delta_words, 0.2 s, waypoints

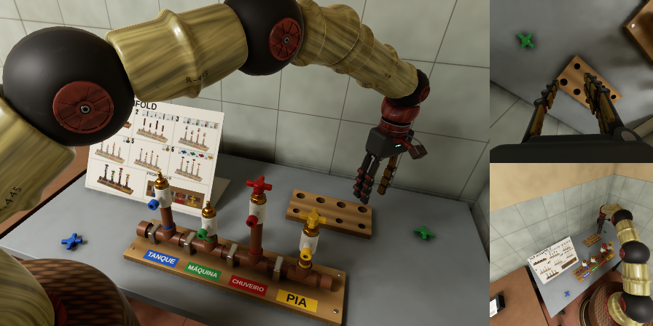R 340 516 632, -2 100 -1, -92 -2 -40, 56. Base. Camera 638, 1 57 82, 100 -2 0

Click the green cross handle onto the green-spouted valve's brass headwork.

R right 7 down 5 away 6 tipright 1
